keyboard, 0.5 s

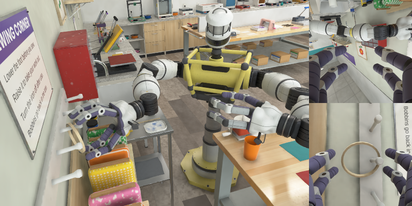R -313 523 699, -75 0 -66, 0 -100 0, 142, tips 30 -84 235, 29 84 235, -29 83 235, -29 -84 235. L 249 496 832, -75 0 66, -65 -17 -74, 79, tips 30 52 235, 29 -53 234, -29 -53 235, -29 53 235. Camera 1768, -3 49 87, 100 6 0

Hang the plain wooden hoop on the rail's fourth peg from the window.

R> d70 r17 w33 z18 thumb 0 -3 0 index 0 3 0 middle 0 3 0 ring 0 -3 0 L> x1
